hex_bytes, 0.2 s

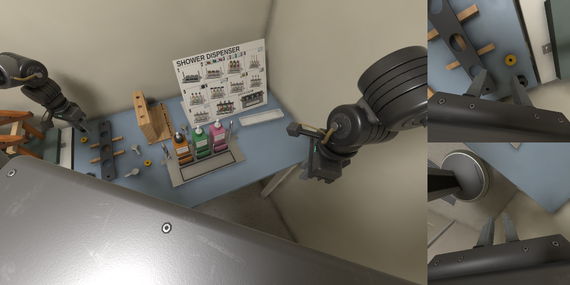R 247 442 181, 0 100 0, 33 0 94, 20. L -558 600 441, 0 100 -1, -96 1 27, 48. Base. Camera 677, 0 85 53, 100 0 0

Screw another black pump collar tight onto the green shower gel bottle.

800800800800800800D2872D9E28B07F98173B0902800800800
